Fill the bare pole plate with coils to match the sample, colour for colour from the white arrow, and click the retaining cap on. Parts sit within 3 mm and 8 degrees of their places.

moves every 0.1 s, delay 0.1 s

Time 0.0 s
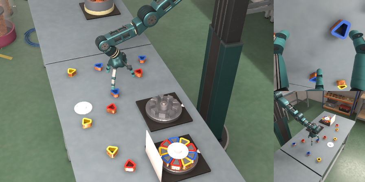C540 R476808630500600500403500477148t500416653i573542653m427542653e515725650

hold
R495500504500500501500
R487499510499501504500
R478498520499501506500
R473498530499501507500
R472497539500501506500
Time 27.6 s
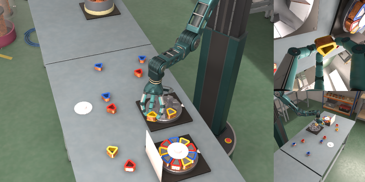C540 R520799553483580443489441420036t500486653i543525654m487507653e565744623

B446497545
B453498540
B461498531
B470499524
R497501499 B480499516
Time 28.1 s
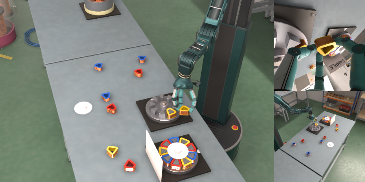C540 R556799562492580441501441419036t500486653i543525654m487507653e591744638

B490499508
R497502499
hold
hold
R501499500
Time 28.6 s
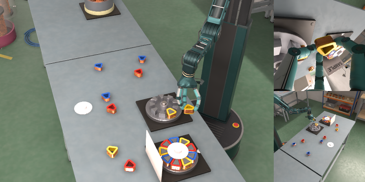C540 R559800564493580441503441419036t500486653i543525654m487507653e595744642

hold
hold
hold
hold
R499500500500501500500
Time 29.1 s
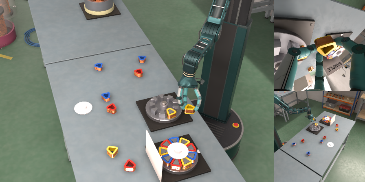C540 R560799564493580441503441419036t500486653i543525654m487507653e595744642

R498499503501506500500
R497497507502513500500
R495496512503521500500
R493496516503527500500
R491496519504531500500
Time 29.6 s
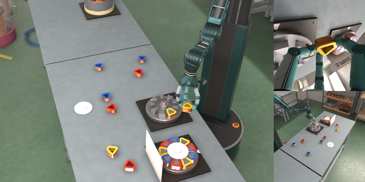C540 R558799568480582447484444419036t500486653i543525654m487507653e596745642

R490497521504533500500
R490499522503534500500
R490501522502535500500
R489502522501535500500
R488503522501535499500
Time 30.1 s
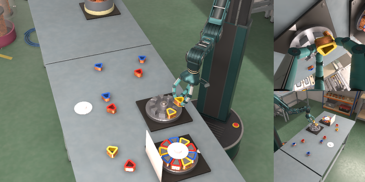C540 R552798580454584472439447441036t500486653i543525654m487507653e598746644

R488504523502535497500
R489503523502533496500
R492504523503529495500
R495504520503524495500
R497504516502517496500
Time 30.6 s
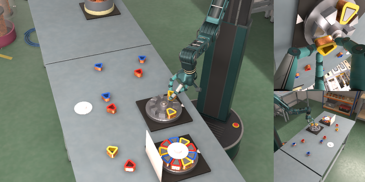C540 R547800593453588505413454484036t500486653i543525654m487507653e594745644

R500504512502511497500
R501503507501506499500
hold
R500500500
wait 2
R498500498499500498500
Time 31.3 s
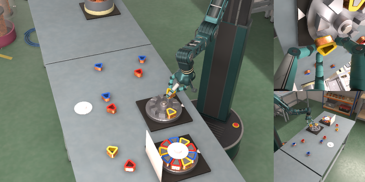C540 R547802597457589513410457496036t500486653i543525654m487507653e592744644

R497501497499500497500
R498501498499500498500
R499501499
R500501500
R501502500
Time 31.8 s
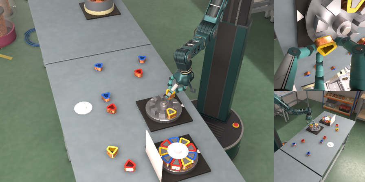C540 R546802596459591512409459497036t500486653i543525654m487507653e590743644

R501502500
R500503500
R500504500
R500504500
hold
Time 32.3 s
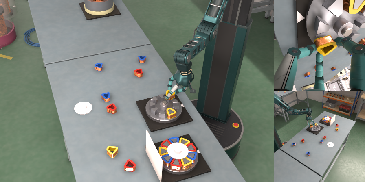C540 R546804596459591512409459497036t500486653i543525654m487507653e590743644

R500501500t500501499m501499500
Rt500501498m502499500
Rt500502498
Rt500503498m504498499
R500502500t500504498m504497498
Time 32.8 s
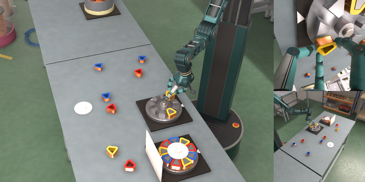C540 R546805596459591512409459497036t500485652i543525654m487508653e590743644

R500505499m505497497
R500508499
R500510500
R500510500
R500508499
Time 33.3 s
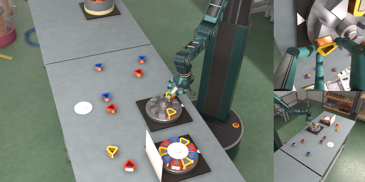C540 R546808596459590512409459497036t500486652i543525654m487507653e590743643

hold
hold
hold
Rt500486499i499500500m492505499
Rt500490497
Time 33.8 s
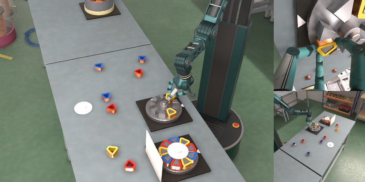C540 R546810596459590512409459497036t500485652i543525654m487507652e590743643

Rt500490496m492505498
Rt500492499m491505498
R500501501t500496503m492505501
Rt500499503m496502502
Rt500502502m500500502
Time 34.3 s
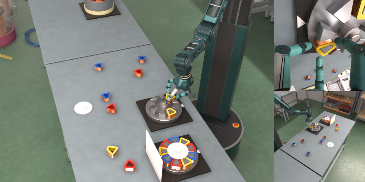C540 R546810596459591512409459497056t500470651i543525654m474515651e590743643

Rm502499501
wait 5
R500500501
hold
hold
Ri499500500
hold
hold
R499497500
R499492499
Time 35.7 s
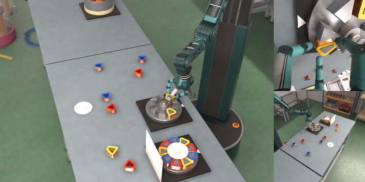C540 R546810596459591512409459497054t500472652i544525654m475514653e590743643

R499485499
R498480500500499500500
R487482504498495502500t500499500
R474488510496491505500t500499501
R464496523495485506500m499500500
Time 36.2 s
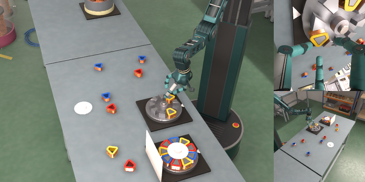C540 R542802597457590508410457493054t500472652i543525654m476514653e589743644

R459502534496481507500
R460505542498479506500
R463505546501479505500
R467505548503479503500
R469505548504479501500
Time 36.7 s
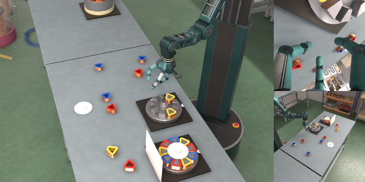C540 R522803617449585487422448465055t500471653i543525654m475515653e587750659

R470505550506478498500
R472505551507478496500
R475506553507479493500
R478506552507480492500
R483506546506482492500
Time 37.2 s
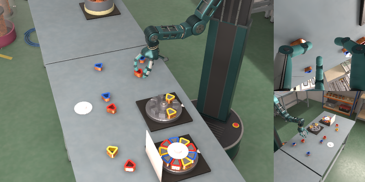C540 R508806645464591478439459432055t500471653i543525654m475515653e580750670

R487506537504485493500
R490505527503488495500
R493503518502492498500
R496501509501496499500
R500500503
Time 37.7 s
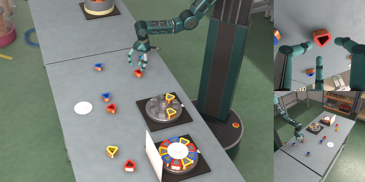C540 R502809661478595476453468418055t500471653i543525654m475515653e571746676

hold
hold
hold
hold
Rt500515500i512507499m509495501
hold
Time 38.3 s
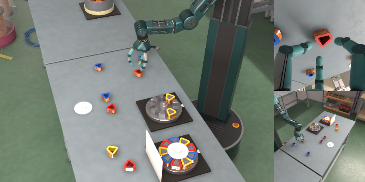C540 R502809661478595476453469417055t500472653i543525654m475514653e571745676

R500500500m510494500
Rm508496498
Rm505497499
hold
hold
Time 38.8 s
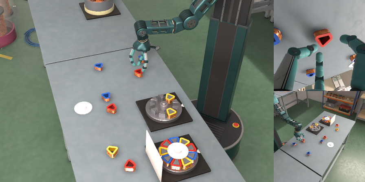C540 R502809661478595476453469417044t500486653i555532653m487507653e571745676

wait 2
R500506500
R499512500
R499516500
R500517500
R501514499
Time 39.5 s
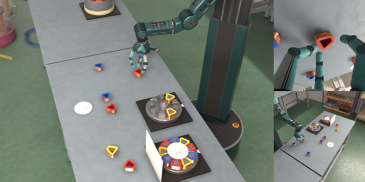C540 R502813661478595477453469417044t500486653i555532653m488507653e570745676

R501510498
R501505498
hold
hold
hold
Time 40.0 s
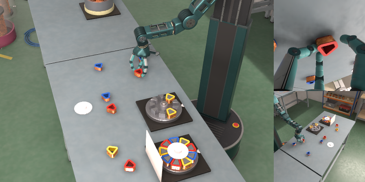C540 R502818660478595476453469417044t500486653i555532653m488507653e569744676

Ri481489500
hold
Ri483490500
Ri483490499
Rt500500499i482490497
Rm501499499
Rt500501499
Rt500502499m503499498
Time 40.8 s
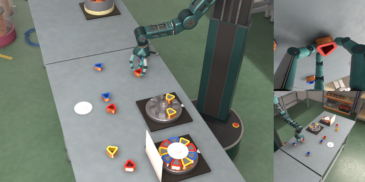C540 R502818660478595476453469417036t500485652i543525654m487507653e570744676

Rt500503499m503498498
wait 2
R500496500
R500492500
R500488500
R501485497500502500500
R503487485499509501500
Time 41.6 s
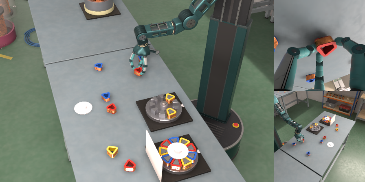C540 R502815660478595476453469417036t500486652i543525654m487507652e570745676

R506491471498517503500
R510492458498524503500
R514491449497528503500
R518490446497530504500
R521491447496530504500
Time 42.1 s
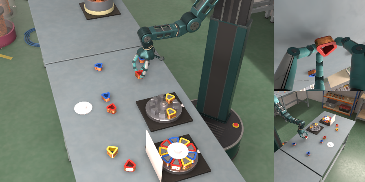C540 R506809644467593483430464438036t500486652i543525654m487507652e573746668

R525491449496530503500
R529491451496530501500
R535490454498529498500
R540490457499529496500
R543490460500529495500
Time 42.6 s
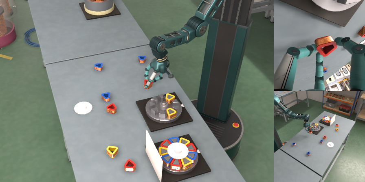C540 R520804617458591500410459486036t500486652i543525654m487507652e579744655

R546491462501529494500
R546493462501530495500
R544496462500531497500
R537500466498528498500
R529502471497523499500
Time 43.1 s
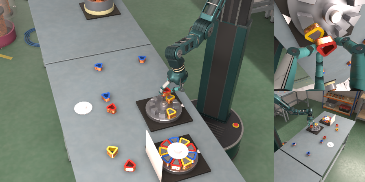C540 R544800596472593522413466535036t500486652i543525654m487507652e585739642

R521503480498518499500
R514503487498512499500
R508502494498506499500
R503500498499502500500
R500500500
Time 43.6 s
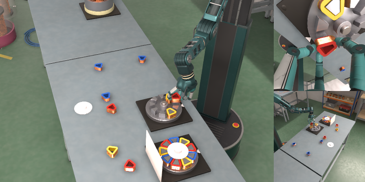C540 R555802586481595526426469560036t500486652i543525654m487507652e588737637

hold
hold
R499501500
R498503499499500501500
hold
